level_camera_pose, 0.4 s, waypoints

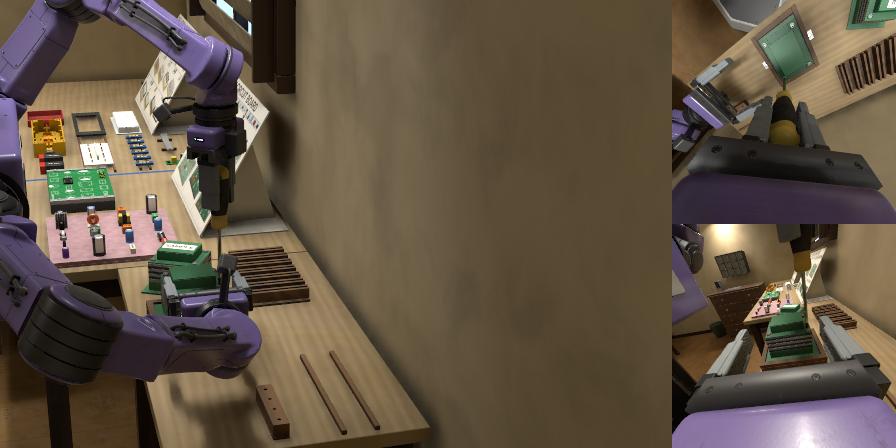R -195 669 1528, -27 0 96, 96 0 27, 94. L -177 557 1613, 0 100 0, 44 0 90, 33. Base. Camera 1591, 1 35 94, 100 -2 0
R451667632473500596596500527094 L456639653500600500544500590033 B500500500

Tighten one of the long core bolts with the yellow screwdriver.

L456640653500600500585500553000
